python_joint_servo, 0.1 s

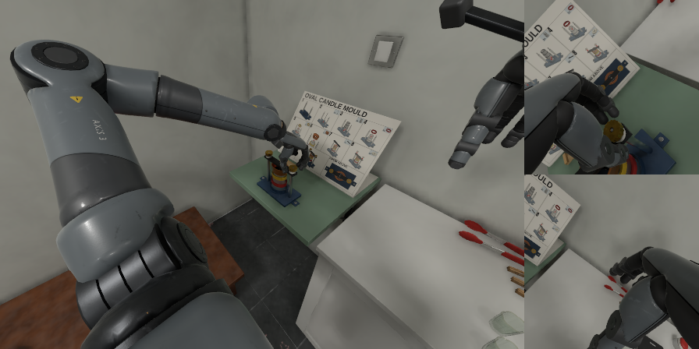R joints 113 42 -62 85 -99 98 -114, 501 69 394, 0 0 -100, 100 0 0, 96, tips 17 -13 122, 29 106 124, 6 107 125, -18 107 121. L joints 18 121 -30 122 106 -30 9, 513 405 151, 0 0 -100, -96 27 0, 39, tips 16 -20 124, 26 -74 125, 6 -76 125, -13 -40 65. Torso joints 628. Camera 105 67 544, 49 60 -63, 77 -64 0
right.servo_j([1.968, 0.727, -1.086, 1.476, -1.725, 1.709, -1.986])
right.gripper.move(0.096)
right.move_thumb(0.017, -0.013, 0.122)
right.move_index(0.029, 0.106, 0.124)
right.move_middle(0.006, 0.107, 0.125)
right.move_ring(-0.018, 0.107, 0.121)
left.servo_j([0.321, 2.108, -0.524, 2.136, 1.853, -0.523, 0.155])
left.gripper.move(0.039)
left.move_thumb(0.016, -0.020, 0.124)
left.move_index(0.026, -0.074, 0.125)
left.move_middle(0.006, -0.076, 0.125)
left.move_ring(-0.013, -0.040, 0.065)
torso.move(0.628)

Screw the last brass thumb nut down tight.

right.servo_j([1.967, 0.729, -1.085, 1.478, -1.725, 1.709, -1.985])
left.servo_j([0.277, 2.129, -0.500, 2.162, 1.735, -0.506, 0.336])
left.gripper.move(0.037)
left.move_middle(0.006, -0.074, 0.125)
left.move_ring(-0.013, -0.040, 0.066)
